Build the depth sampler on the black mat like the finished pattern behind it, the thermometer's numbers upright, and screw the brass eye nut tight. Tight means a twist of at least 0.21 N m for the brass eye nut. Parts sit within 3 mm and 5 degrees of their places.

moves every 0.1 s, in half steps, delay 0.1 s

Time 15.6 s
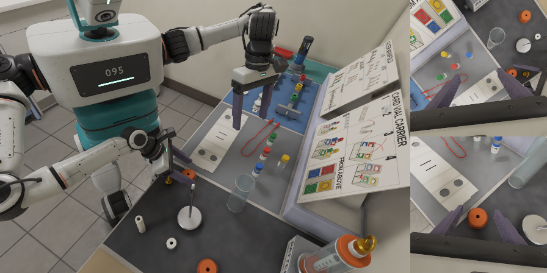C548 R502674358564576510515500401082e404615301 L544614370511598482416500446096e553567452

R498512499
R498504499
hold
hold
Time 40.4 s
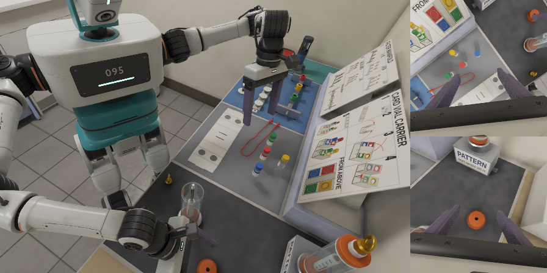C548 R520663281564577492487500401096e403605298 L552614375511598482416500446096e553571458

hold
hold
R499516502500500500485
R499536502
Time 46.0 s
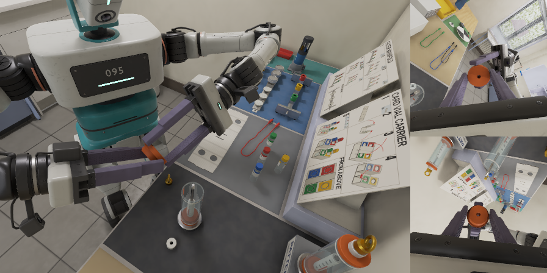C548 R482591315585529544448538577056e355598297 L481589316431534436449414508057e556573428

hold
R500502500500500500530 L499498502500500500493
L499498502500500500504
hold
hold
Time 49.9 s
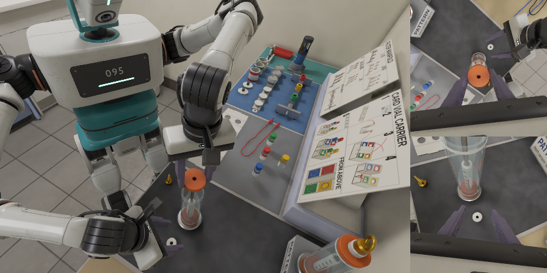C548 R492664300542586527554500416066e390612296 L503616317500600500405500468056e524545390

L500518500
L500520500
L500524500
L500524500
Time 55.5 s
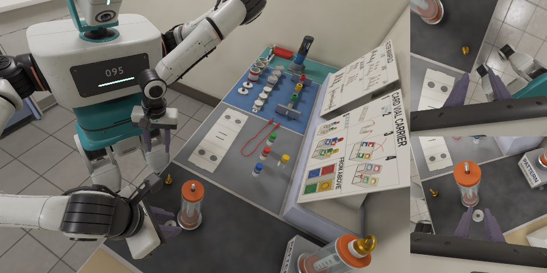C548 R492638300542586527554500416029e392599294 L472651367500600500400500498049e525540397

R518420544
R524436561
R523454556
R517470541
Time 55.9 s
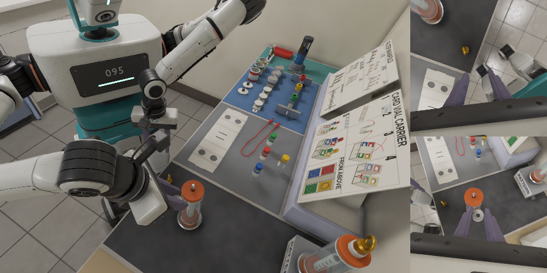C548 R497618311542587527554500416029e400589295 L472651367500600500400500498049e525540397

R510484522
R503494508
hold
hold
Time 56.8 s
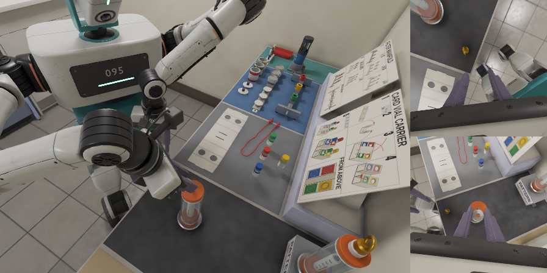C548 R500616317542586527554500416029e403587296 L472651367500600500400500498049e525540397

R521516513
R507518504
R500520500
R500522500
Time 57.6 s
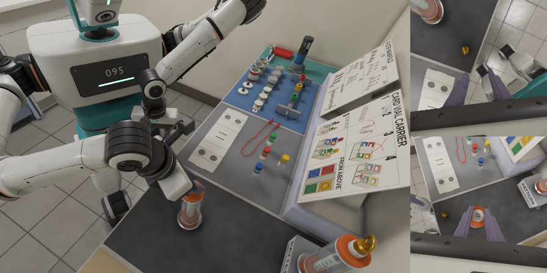C548 R505624319542586527554500416029e406591297 L472651367500600500400500498049e525540397

R500506500
hold
hold
hold
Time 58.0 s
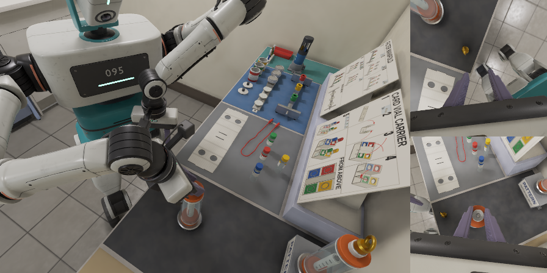C548 R505626319542586527554500416029e406592297 L472651367500600500400500498049e525540397

R500498500500500500527
hold
hold
hold
hold
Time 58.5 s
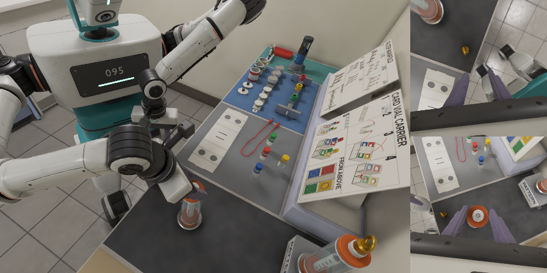C548 R505625319542586527554500416056e406592297 L472651367500600500400500498049e525540397

hold
R493500496500504500500 L504504493
R481496489499510502500 L513512479
R460490476499520502500 L527524460
R438484462496532502500 L541536437e509532474
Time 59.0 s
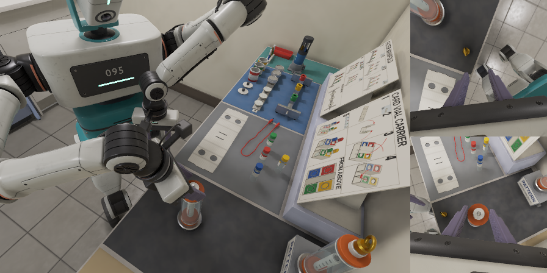C548 R503625318543587525551500414056e403592296 L473652365500600500400500498049e526541396

R420480449496542502500 L540538435
R409478446497546500500 L532530451
R405476445497548497500 L519516472
R405474442497548497500 L508506488
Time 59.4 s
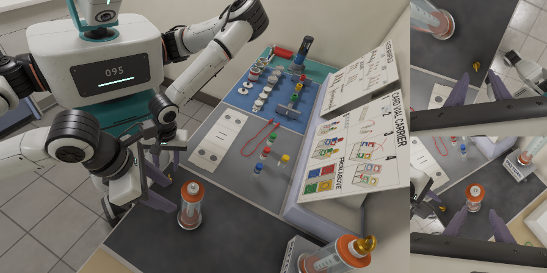C548 R486621308548587509523497403056e385590293 L481660353499600501400499498049e529548391

R405474442498548496500
R405476442498548493500
R405476445498548490500
R404474443499548489500
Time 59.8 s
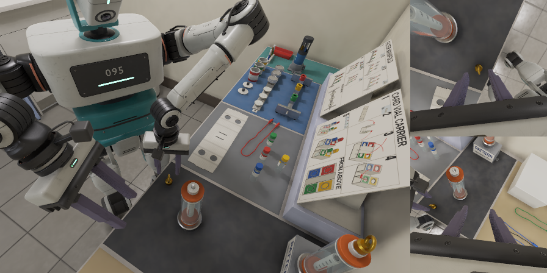C548 R465615296552585489486495401056e362588295 L482661351499600500400499498049e529549390

R408474445500546487500e404494538
R412476448499542486500e408492545
R429480457499534489500
R451486471499524492500
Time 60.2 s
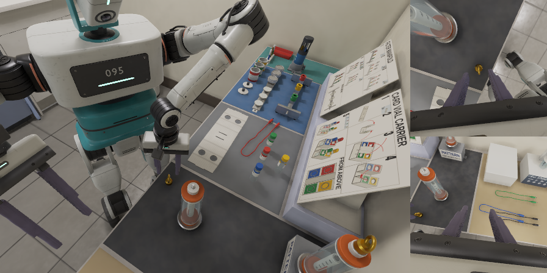C548 R445610284553579469452498412056e340587303 L482660351500600500400500498049e529549391

R473494485500512497500
R490498494500504500500
hold
hold
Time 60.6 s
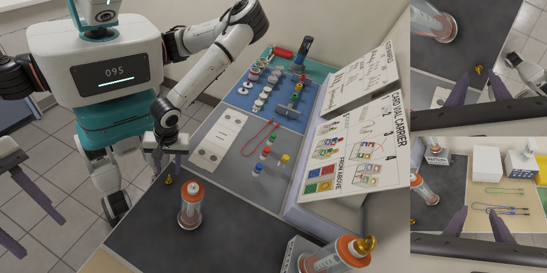C548 R437608280553577463443500418056e334587308 L482660351500600500400500498049e529549390

R502500501500500500500
hold
hold
L500516500501500498484
L500534500
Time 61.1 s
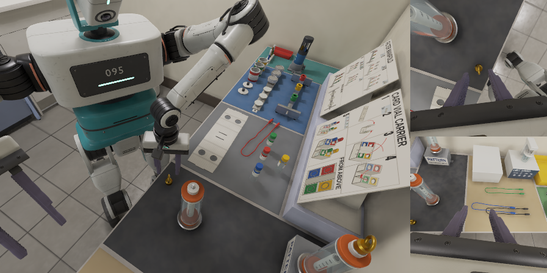C548 R437608280552577463442500418056e334587308 L482662351500600500400500498049e528550390

L500550503
L500556503
L500546503
L500528500
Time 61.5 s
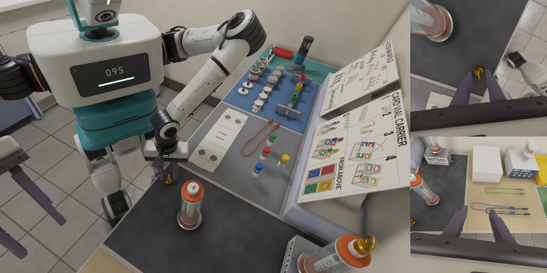C548 R438608280552577463442500418056e334587308 L482672352500600501400500498033e527554385

L500512500
hold
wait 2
L500500500500500500466
hold
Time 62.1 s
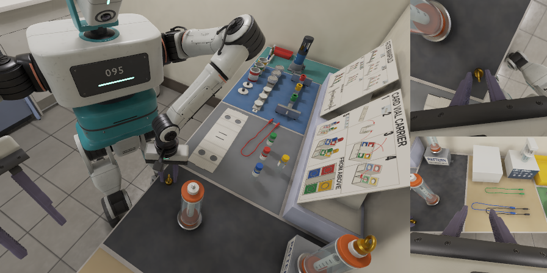C548 R438608280552577463442500418056e334587308 L482674352500600500400500498033e527556383

hold
hold
hold
hold
hold
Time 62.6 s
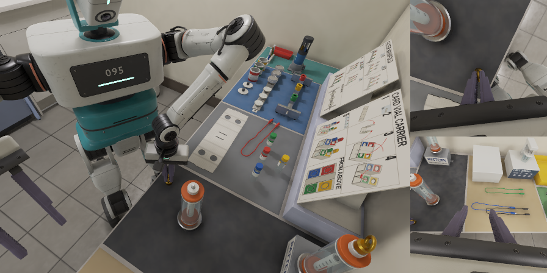C548 R438608280552577463442500418056e334587308 L482674352500600500400500498007e527556383

hold
L500490500500494500500
L500470500500482500500
R506506502 L500444500500462500500
R516516512500496500500 L500420497500440500500
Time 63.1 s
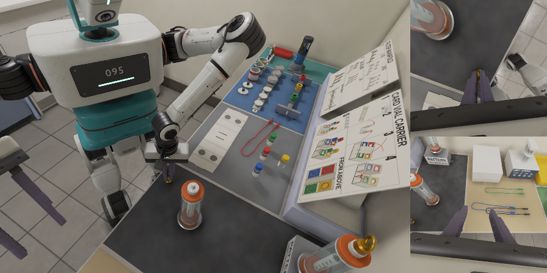C548 R438608280552577463442500418056e334587307 L482670352500600500401500488007e528552387

R534534524500490497500 L502416494500424500500
R554554538500486497500 L503432490500414500500
R569570549500482497500 L507448485500406500500e479458524
R575574554498480496500 L507456482500404500500e470458519
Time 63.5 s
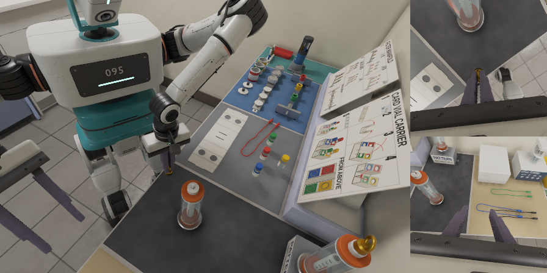C548 R445615285555576466448500415056e337589305 L482655351500600500419500441007e527544393

R577576555498480496540 L506458484500404500500e470462516
R578576557500480494540 L507458482500402500500e470464516
R578576556500480494540 L509458484500402500500e467464517
R575576557500480494540 L507460485500404500500
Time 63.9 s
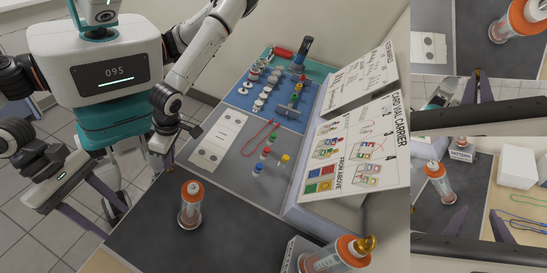C548 R464634298563574476463501407071e351599298 L484644346500600500490500401007e518534398

R577576555498480493529 L507458482498404499500e483480514
R577576555498482493500 L507458482498402499500e500494513
R575576554497482495500 L507458482500402500500e505498510
R572572551497482495500 L509460484500402500500e508500507
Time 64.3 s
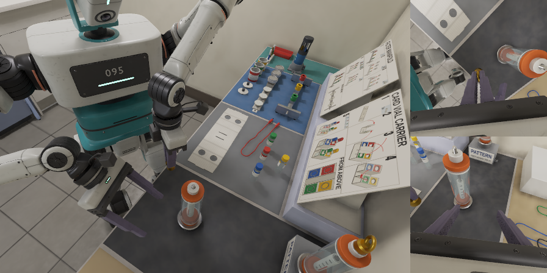C548 R481651311569571485477501403108e366611297 L486635343501600500560500420007e517531401

R559560542498484493500 L506458484500402500500e505498507
R541540530498490496500 L506460484500402500500e496494507
R522522514500494497500 L506458484498404499500e495494506
R509508505500498497500 L509458484498404499500e499496504
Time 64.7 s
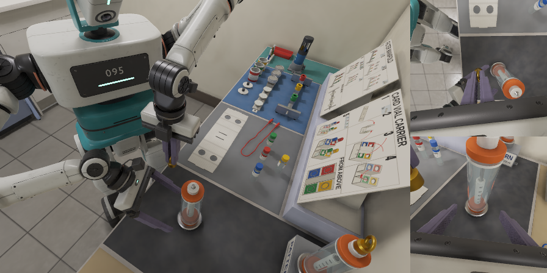C548 R492662319572569490486500401110e373618298 L487627340500600501596500473007e517530402

L507460482500402500500e499498502
L508462481500402500500e494498498
L511466478500402500500e494500495
L515472471498402499500e498506487
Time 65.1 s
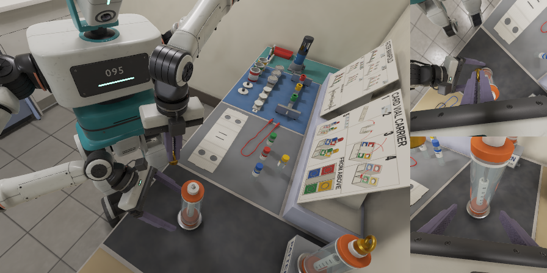C548 R493663319573568491487500401110e374619298 L489618336500600500589500545007e516530402

L519482466500402500500e493508481
L523488461500402500500e492510475
L525490458498402499500e499516470
L527490457498402499500e499520470
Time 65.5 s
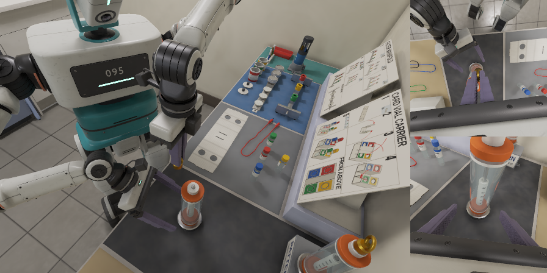C548 R493663319573568491487500401110e374619298 L492613328500600500534500594007e515531398

L525490458500406500500e499522467
L524492460500410500500e500524469
L519494466498424499500e492516475
L512496476498448499500e487506484
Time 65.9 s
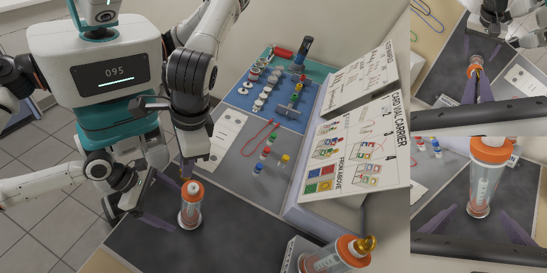C548 R493663319573568491487500401110e374619298 L499611318500600501457499590007e514537390

L508496488498470499500
L504498495
L501498498500498500500
hold
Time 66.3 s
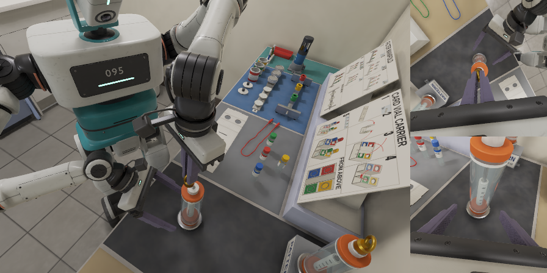C548 R493663319573568491487500401110e374619298 L500610316501600500440500580007e513537389

hold
R507508498 L505508507500486500500
R518518497 L509516511500472500500
R534530497 L512520510500466500500
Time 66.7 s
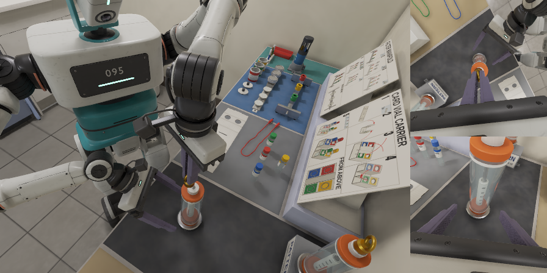C548 R494663319573568491487500401110e374619298 L500611316501600500437500577007e513537390

R544540495 L512520510500468500500
R545544497e540516508 L508520507500480500500
R539540497 L503516503
R528526495 L500514500
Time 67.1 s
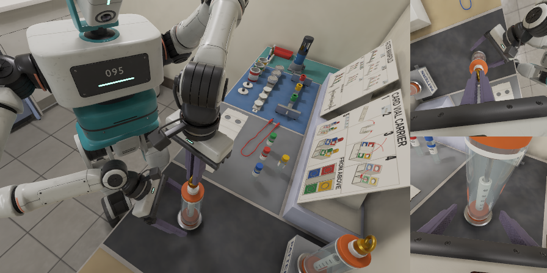C548 R503673318573568491487500401110e384624300 L503616318501600500421500562007e514536391

R515516497 L500514500500500500500
L500510500
R503500500
L500502500
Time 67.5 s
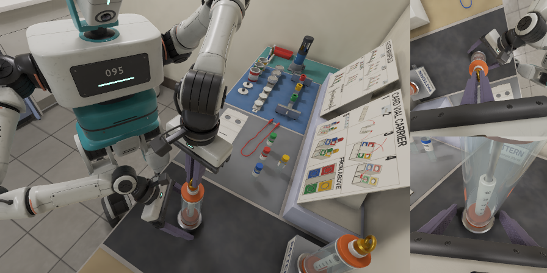C548 R507676318573568491487500401110e386625301 L503618318500600501421500562007e515537391

R500500500
R500500500500500500460
R500500500500500500460
R500500500500500500460
R500500500500500500460
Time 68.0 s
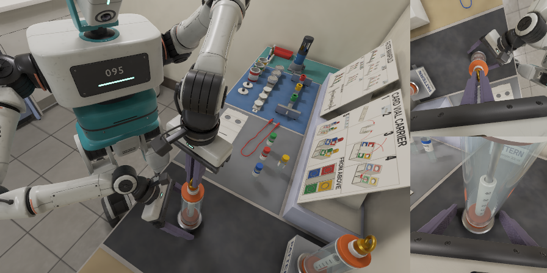C548 R507676318573568491487500401089e386625301 L503618318500600500421500562007e515537391

R499500502500500500460
R499500502500500500490
R500500500500500500490
R500500500500500500490
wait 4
L500500497500550500500
L500500497500600500500e539532497
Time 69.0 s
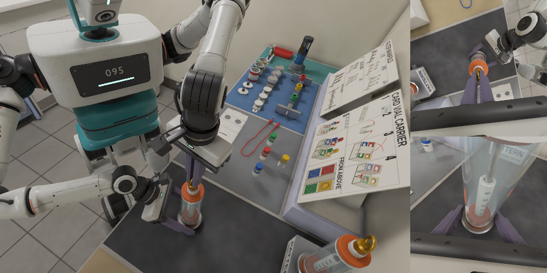C548 R507676317573568491487500401080e386625301 L503618318501600501432500573007e516538391

L501500498500616500500
L500500500500618500500
L500500500500618500500
L500500500502618501500
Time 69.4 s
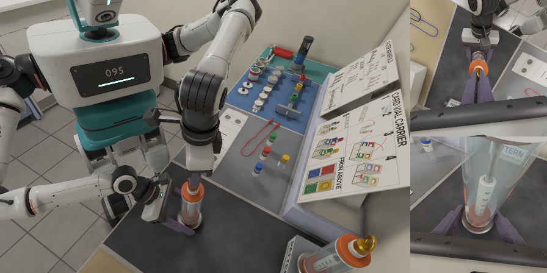C548 R507676317573568491487500401080e386625301 L503619318501600500503500600007e522543390

L500500500502618501500
L500500500500618500500
L500500500502616501500
L500500500502616501500e511518494
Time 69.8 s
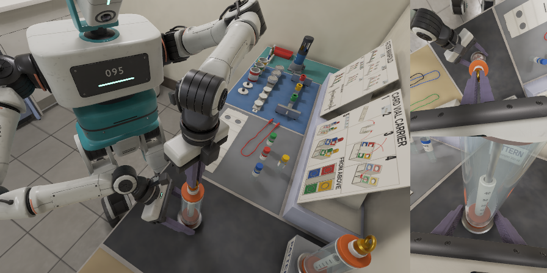C548 R507676317573568491487500401080e386625301 L503619318501600500580499560007e527549389

L500500500502618501500
L500500500502618501500
L500500500502618501500e505514497
L500500500500618500500
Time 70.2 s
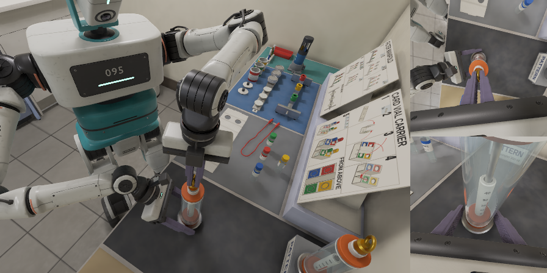C548 R507676317573568491487500401080e386625301 L503619318500600500594500465007e530554388

L499500502501618498500
L500500500501618498500
L502500501503618500500e504514495
L502500501501618498500
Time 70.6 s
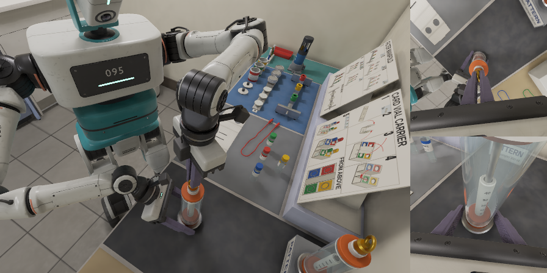C548 R507676317573568491487500401080e386625301 L502619318500600500541500409007e532557387

L502500501500618500500
L503500500500618500500
L501500498501618498500
L500500500501618498500e501510496
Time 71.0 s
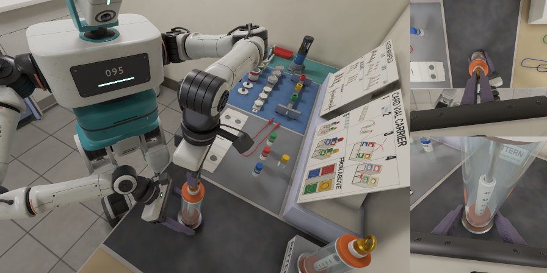C548 R507676317573568491487500401080e386625301 L502619318500600500455500411007e533561386

L500500500500618500500
L500500500500610500538
L500500500500570500500
hold
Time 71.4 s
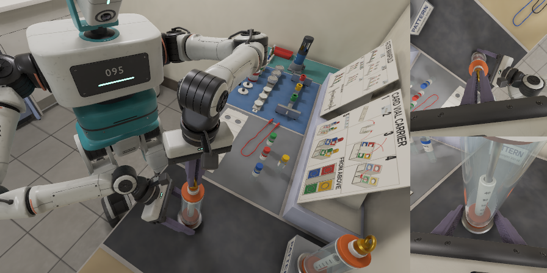C548 R507676317573568491487500401080e386625301 L502619318500600500404500473007e534564385

hold
hold
hold
L500500500500492500500
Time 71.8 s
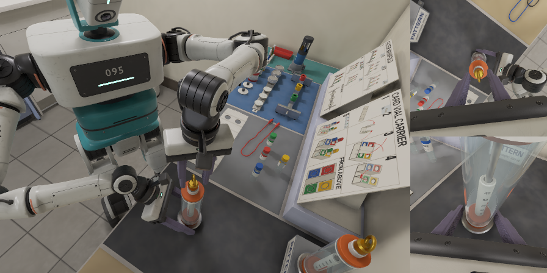C548 R507676317573568490487500401080e386625301 L503619318500600500403500477045e534565385

L500500500500450500500
L501500498500406500500
L500500500500386500500e493480505
L500500500500382500500
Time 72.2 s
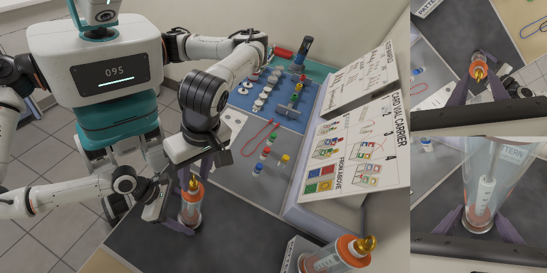C548 R507676317573568490487500401080e386625301 L503619318500600500432500427045e533562386

L500500500498382499500
L500500500500382500500
L498500499500382500500
L500500500500382500500e493478505
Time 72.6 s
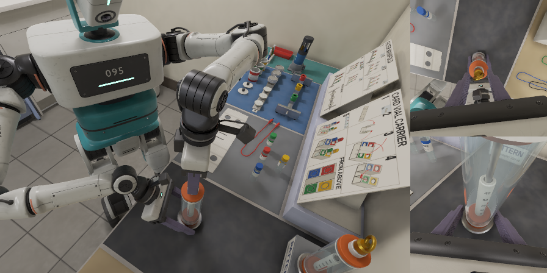C548 R507676317573568490487500401080e386625301 L503619318501600501515501401045e532559386

L500500500498384499500
L500500500498384499500
L500500500499382502500
L500500500499382502500e489478506
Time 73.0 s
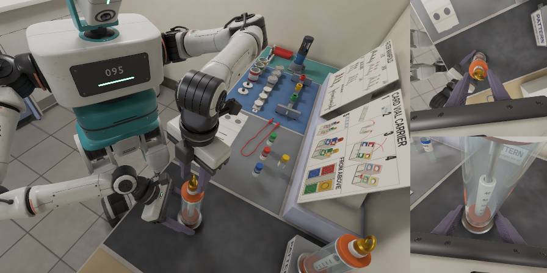C548 R507676317573568491487500401080e386625301 L502619318501600500580500440045e531556387

L500500500500382500500
L500500500498382499500
L500500500498382499500
L500498500500382500500
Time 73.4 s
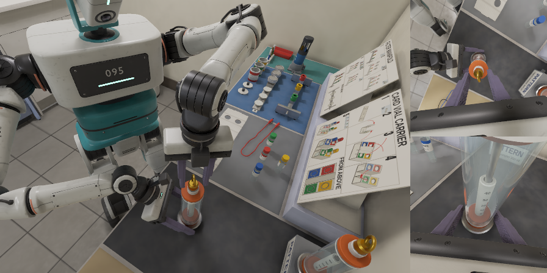C548 R507676317573568491487500401080e386625301 L503619318501600500593499537045e528550389

L500500500500382500500e480474504
L500500500500382500500
L500500500500382500500
L500500500500382500500
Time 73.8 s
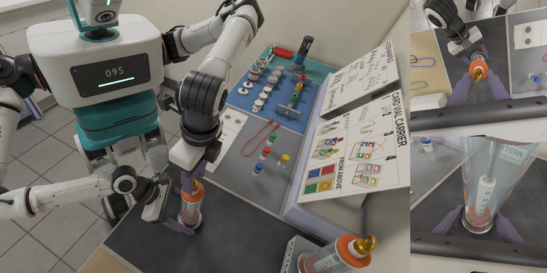C548 R507676317573568491487500401080e386625301 L503619318500600501539499592045e525546389

L500500500498384499500
L500500500498384499500e470470504
L500500500500382500500
L500498500500390500460
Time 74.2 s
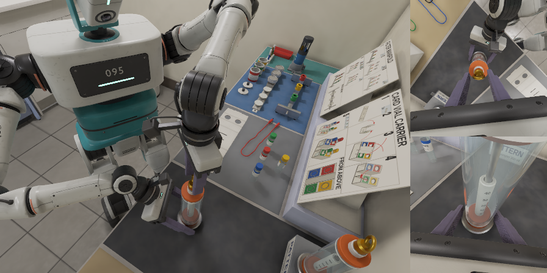C548 R507676317573568491487500401080e386625301 L503619318501600500453500588045e520540390

L501500498500432500460
L500500500500476500460
hold
L500500500500502500474
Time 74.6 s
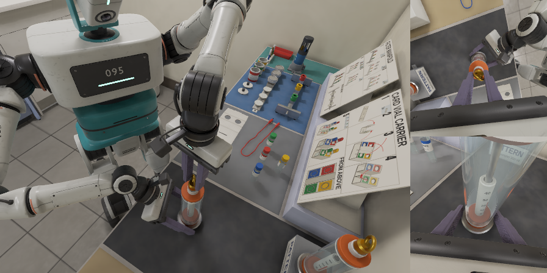C548 R507676317573568491487500401080e386625301 L502619318500600500421500561018e516537391

hold
L502500501
hold
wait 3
L502500501500550500500
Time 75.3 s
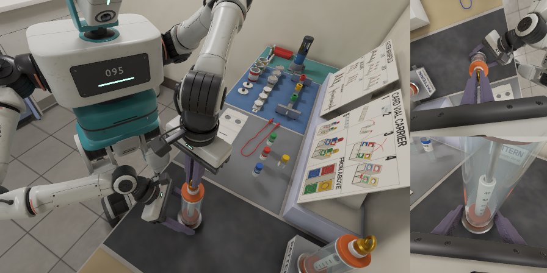C548 R507676317573568490487500401080e386625301 L502619318500600500421500562007e516538391

L502500501500600500500
L502500501501616498500
L502500501501616498500
L503500500500618500500
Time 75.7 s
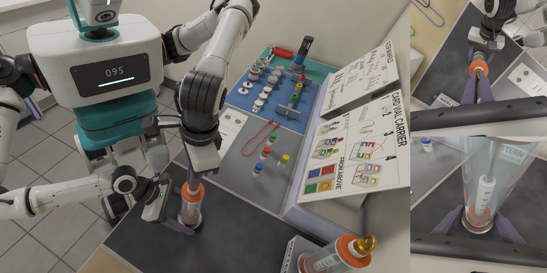C548 R507676317573568491487500401080e386625301 L502619318500600500480500598007e520541390

L503500500500618500500e520522496
L501500498500618500500
L501502498501618498500
L501500498500618500500
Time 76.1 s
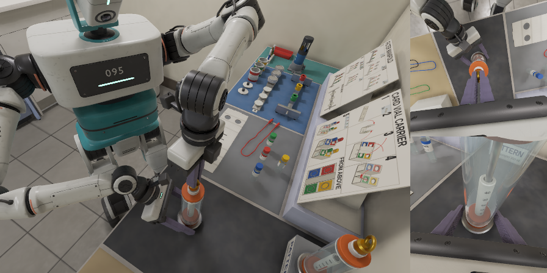C548 R507676317573568491487500401080e386625301 L502619318500600500564500577007e525547389

L500502500500618500500
L500502500500618500500e511518496
L500502500500618500500
L501502498500618500500
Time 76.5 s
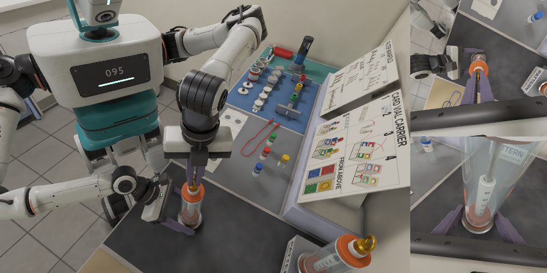C548 R507676317573568491487500401080e386625301 L503619318500600500600500497007e529552388

L500500497503618500500
L500500497503618500500
L498502499500618500500e507514495
L499502502500618500500
